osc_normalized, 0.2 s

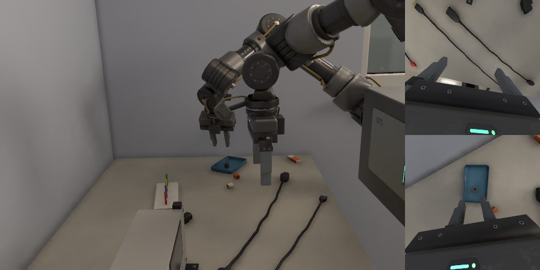R 516 -394 111, -12 -41 -90, -96 28 0, 34. L 448 94 207, 0 0 -100, 0 -100 0, 110. Base. Camera 557 866 519, 2 -96 -29, -100 0 -4

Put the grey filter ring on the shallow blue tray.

[0.005, 0.005, 0.002, 0.000, 0.000, 0.000, 0.38, 0.000, 0.000, 0.000, 0.000, 0.000, 0.000, -1.00, 0.000, 0.000, 0.000]
